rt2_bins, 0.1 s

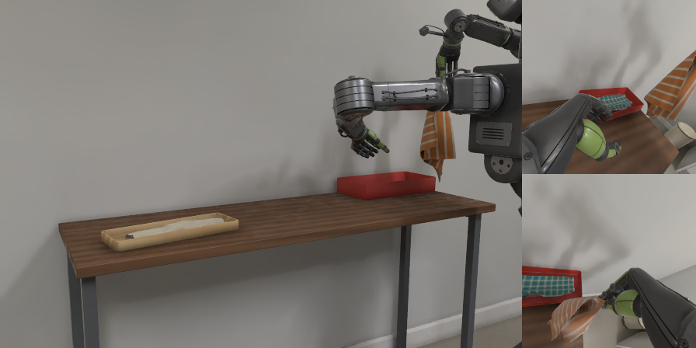R 446 -125 428, -1 0 -100, 82 -58 -1, 0, tips 15 44 125, 28 49 125, 4 49 125, -13 47 122, -27 49 109. L 414 178 203, -17 -80 -57, -98 21 0, 45, tips 15 -17 124, 21 -77 126, 4 -77 125, -13 -77 122, -28 -79 110. Base. Camera -851 1285 376, 88 -45 -16, -46 -89 0

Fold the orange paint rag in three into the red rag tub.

0 128 128 128 128 128 128 255 128 128 128 128 128 128 128 128 128 128 128 128 128 128 128 128 128 128 128 128 128 135 128 128 128 128 128 128 128 128 128 128 128 128 128 128 128 128 128 128
